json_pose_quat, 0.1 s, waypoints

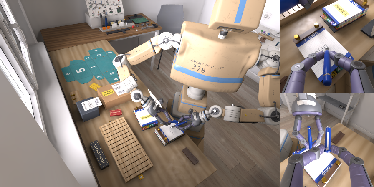R 366 -161 151, 12 86 -49, 99 -7 11, 6, tips 0 -11 145, 0 11 146. L 322 -98 76, 12 -71 -69, -99 -14 -3, 5, tips 0 11 146, 0 -11 146. Base. Camera 926 -235 914, -68 -13 -72, -25 96 7
{"right": {"position": [0.366, -0.161, 0.151], "rotation": [0.306, -0.615, -0.608, -0.399], "gripper": 0.006, "thumb": [0.000, -0.011, 0.145], "index": [0.000, 0.011, 0.146]}, "left": {"position": [0.322, -0.098, 0.076], "rotation": [0.249, 0.690, -0.608, 0.303], "gripper": 0.005, "thumb": [0.000, 0.011, 0.146], "index": [0.000, -0.011, 0.146]}, "base": [0.000, 0.000, 0.000]}

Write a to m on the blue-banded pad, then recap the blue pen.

{"right": {"position": [0.367, -0.161, 0.151], "rotation": [0.302, -0.620, -0.606, -0.397], "gripper": 0.000, "thumb": [0.000, 0.015, 0.130], "index": [0.000, -0.026, 0.120]}, "left": {"position": [0.327, -0.108, 0.081], "rotation": [0.249, 0.692, -0.606, 0.302], "gripper": 0.000, "thumb": [0.000, -0.016, 0.131], "index": [0.000, 0.029, 0.118]}, "base": [0.000, 0.000, 0.001]}
